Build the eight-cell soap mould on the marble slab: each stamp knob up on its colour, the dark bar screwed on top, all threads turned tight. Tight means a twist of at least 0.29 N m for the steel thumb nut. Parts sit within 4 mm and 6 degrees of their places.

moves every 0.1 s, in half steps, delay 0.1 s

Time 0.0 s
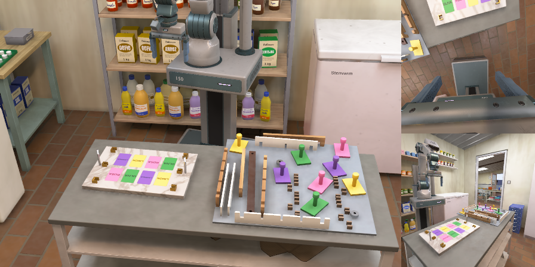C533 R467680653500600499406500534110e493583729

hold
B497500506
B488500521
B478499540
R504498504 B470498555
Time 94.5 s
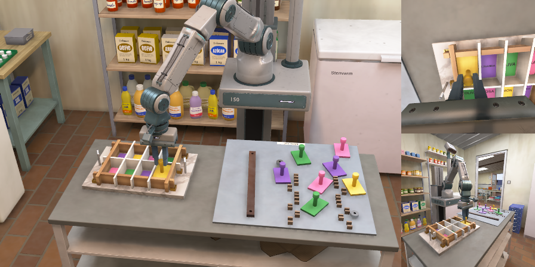C533 R461735570500600500402500519018e509624622

R500510500
R500510500
R500510500
R500512500
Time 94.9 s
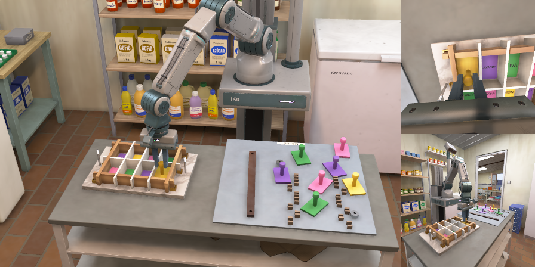C533 R461737570500600500402500519018e509625622

R500512500
R500510500
R500510502
R500510502
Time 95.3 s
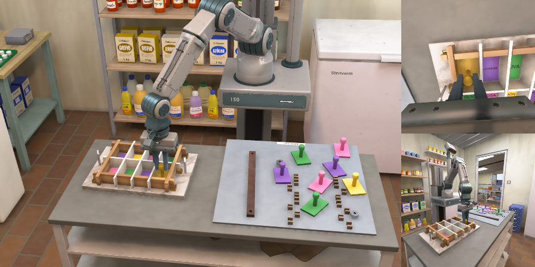C533 R461740570500600500402500519018e508627621

R500506500
hold
hold
R500500500
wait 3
R500500500500500500512
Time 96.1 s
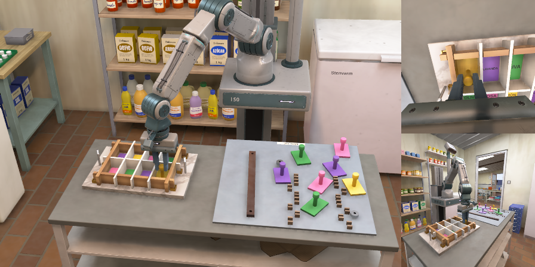C533 R461740570500600500402500519018e508627621

hold
hold
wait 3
R500482500
R504464500
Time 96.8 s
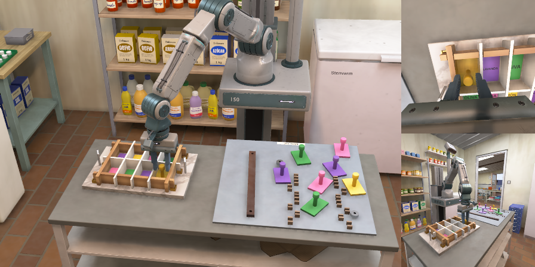C533 R461740570500600500402500519030e508627621

R518450504
R540450509500498500500
R568454517500496500500
R590464522500494500500
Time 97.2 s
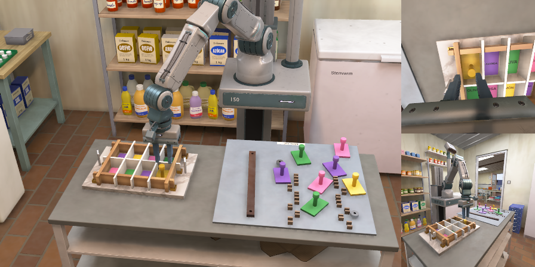C533 R465732571500600499402500518030e512621624

R613478526500494500500
R623488528500492500505
R629494530502490500500
R629498530502488500500
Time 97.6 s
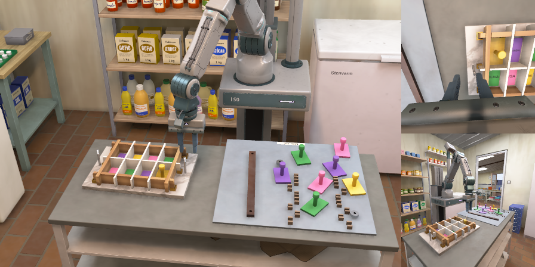C533 R486726576499600499401500514035e524609630

R629500530500488500500
R629500530500488498500
R629500530500486498500
R629500530502486500500
